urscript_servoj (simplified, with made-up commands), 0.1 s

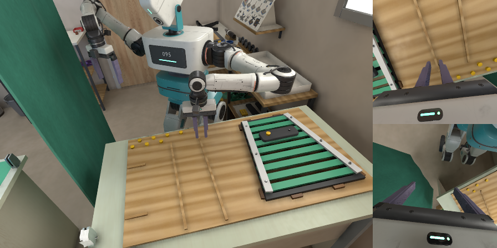R joints -11 130 38 124 -46 84 -130, 311 -249 266, 0 0 -100, 0 100 0, 128. L joints 84 67 -79 131 -88 96 93, 341 263 100, 0 1 -100, 50 -87 0, 27. Torso joints 264. Base. Camera 929 592 724, -64 -43 -64, -49 87 -10
right: servoj([-0.1985, 2.2716, 0.6702, 2.1708, -0.7950, 1.4695, -2.2688])
right: rq_move(0)
left: servoj([1.4747, 1.1722, -1.3875, 2.2784, -1.5414, 1.6722, 1.6273])
left: rq_move(202)
set_torso([0.264])
set_base([0.000, 0.000, 0.0000])

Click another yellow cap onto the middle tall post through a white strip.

right: servoj([-0.1972, 2.2711, 0.6712, 2.1682, -0.7924, 1.4725, -2.2704])
left: servoj([1.4929, 0.9806, -1.4054, 2.2401, -1.5447, 1.6769, 1.7807])
set_torso([0.263])
